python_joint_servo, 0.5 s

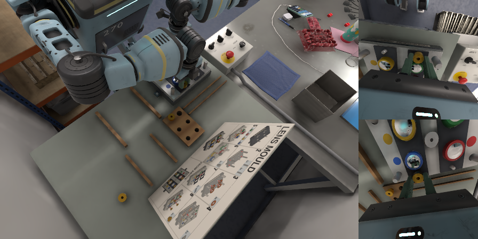R joints 130 10 -100 96 -80 81 85, 455 19 82, 1 0 -100, 1 100 0, 26. L joints 113 33 -80 138 93 -98 -81, 314 108 82, 0 0 -100, 10 99 0, 26. Torso joints 386. Base. Camera 719 -326 712, -24 32 -92, 70 71 6
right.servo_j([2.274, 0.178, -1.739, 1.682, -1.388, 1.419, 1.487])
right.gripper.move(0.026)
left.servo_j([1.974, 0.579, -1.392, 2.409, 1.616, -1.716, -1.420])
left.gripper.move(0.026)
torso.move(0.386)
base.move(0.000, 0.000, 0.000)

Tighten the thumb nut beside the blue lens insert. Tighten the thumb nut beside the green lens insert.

right.servo_j([2.281, 0.175, -1.747, 1.680, -1.382, 1.414, 1.658])
right.gripper.move(0.017)
left.servo_j([1.974, 0.577, -1.392, 2.412, 1.615, -1.716, -1.425])
left.gripper.move(0.037)
